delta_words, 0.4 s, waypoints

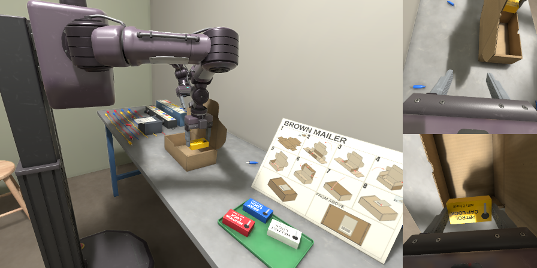R 10 382 833, 3 100 2, 88 -4 47, 84. L -44 319 1175, 31 80 -52, -85 -2 -52, 68. Base. Camera 1303, 3 38 92, 100 -7 0

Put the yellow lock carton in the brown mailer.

R left 7 down 9 away 19 tipnear 1 ccw 4 tipleft 1 close 3 L right 0 tipaway 0 B500500500
